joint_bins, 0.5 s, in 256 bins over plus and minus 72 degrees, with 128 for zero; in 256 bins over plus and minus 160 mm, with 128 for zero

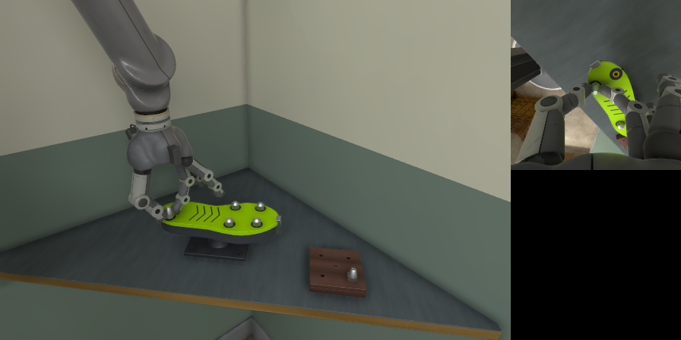R joints -49 34 -17 124 15 29 -6, 421 245 105, 0 0 -100, 97 23 0, 11, tips 0 -19 176, 30 109 169, 0 16 178, -30 108 169. Torso joints 876. Base. Camera 294 -288 461, 47 75 -47, 84 -54 -1

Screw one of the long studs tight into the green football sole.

106 134 102 128 157 137 199 0 128 128 128 128 128 128 128 128 128 128 128 128 128 128 128 128
